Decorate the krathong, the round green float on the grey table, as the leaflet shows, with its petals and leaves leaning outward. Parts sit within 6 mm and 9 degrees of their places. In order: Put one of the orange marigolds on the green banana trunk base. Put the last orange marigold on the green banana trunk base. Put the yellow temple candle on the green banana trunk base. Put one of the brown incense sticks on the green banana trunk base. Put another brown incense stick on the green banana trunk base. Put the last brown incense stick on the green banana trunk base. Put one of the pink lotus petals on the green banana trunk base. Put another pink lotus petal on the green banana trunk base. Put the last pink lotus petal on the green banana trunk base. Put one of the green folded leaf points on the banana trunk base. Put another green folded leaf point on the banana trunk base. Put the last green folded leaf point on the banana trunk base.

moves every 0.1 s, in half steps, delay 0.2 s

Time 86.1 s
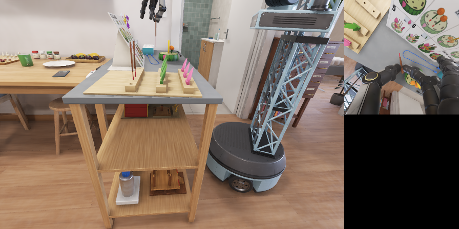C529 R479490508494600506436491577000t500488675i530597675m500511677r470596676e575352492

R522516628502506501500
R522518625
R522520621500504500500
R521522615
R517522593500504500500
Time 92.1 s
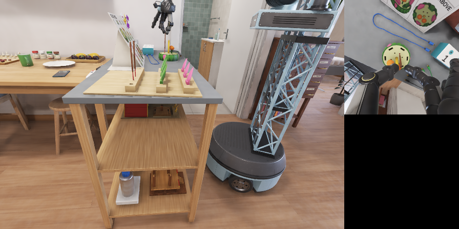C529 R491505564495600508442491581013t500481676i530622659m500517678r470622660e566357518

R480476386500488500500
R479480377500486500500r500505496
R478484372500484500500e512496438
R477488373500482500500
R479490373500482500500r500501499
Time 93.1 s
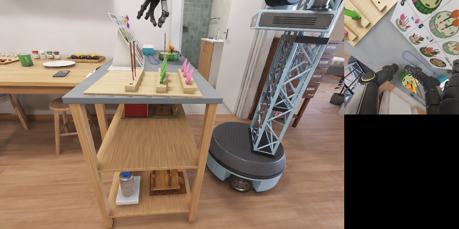C529 R481496509494600506425491566014t500480676i530625657m500518678r470625656e573354493

R481498374497484501500
R479500373498482499500
R478502375500484500500
R479502373499486502500
R481506374
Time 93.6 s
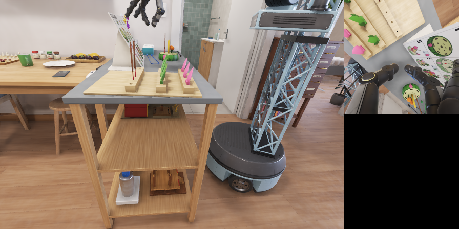C529 R474495473493600505415492552014t500480676i530625657m500518678r470625657e572358481

R478506375499496502500
R479510373e489546435
R481512374e489550435
R481516381e485552439
R481516398e483550450
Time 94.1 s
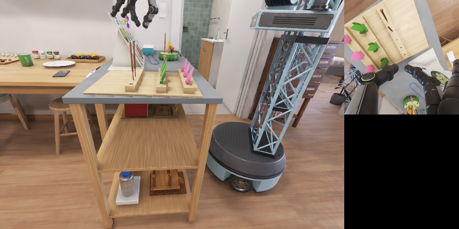C529 R468497441492600505413491548014t500480676i530625657m500518678r470625657e569367466

R486520421e486544459
R492520444
R495522465
R496520481
R500516493
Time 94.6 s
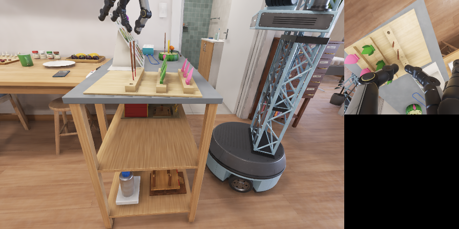C529 R464502419492600505413491548014t500480676i530625657m500518678r470625657e565380453

R500508500
hold
hold
hold
R502500501
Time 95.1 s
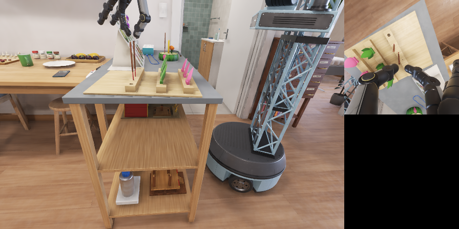C529 R463505417492600504413491548014t500480676i530625657m500518678r470625657e564382452

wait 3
R503508499
R504520498
R504532498501500498500
R501536498
R500536500
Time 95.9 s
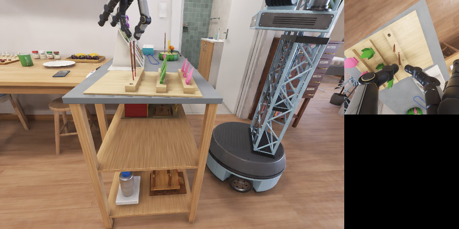C529 R464506417492600504413491548014t500480676i530625657m500518678r470625657e564383452

R502532501t500502500m500499500
R502524501t500505500m500496500
R500514500
Rt500505500m500496500
Rt500505500m500496500
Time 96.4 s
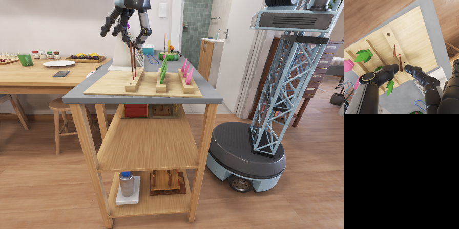C529 R464515417493600505413491548012t500482676i530625657m500517678r470625657e561387450

Rt500505500m500496500
Rt500501500m500500501
R502498501t500503498i500498502m500494497r500498502
R502488501t500507496i500493506m500487494r500493506
R500476500t500511495i500493506m500482492
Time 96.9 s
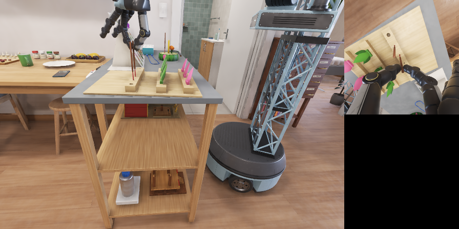C529 R464516417493600505413491548003t500487676i530625657m500513678r470625657e561388450

R500460500i500492506m500484493r500492506
R501450503i500492506m500484493r500492506
R503440517i500492506r500492506
R507438536500498500500i500492505r500492505
R513448571500490500500i500492505r500492505
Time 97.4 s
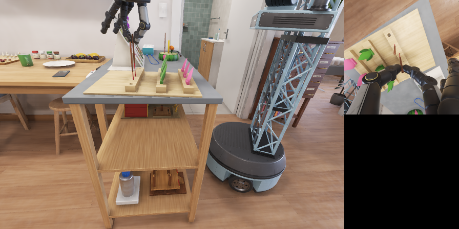C529 R464509417492600505413491548000t500488675i530616664m500511677r470616664e563384451

R517458603500482500500i500492505r500492505
R522470625500474500500i500492505r500492505
R526478630498468499500i500492505r500492505
R526486633499464497500
R523488634501464498500
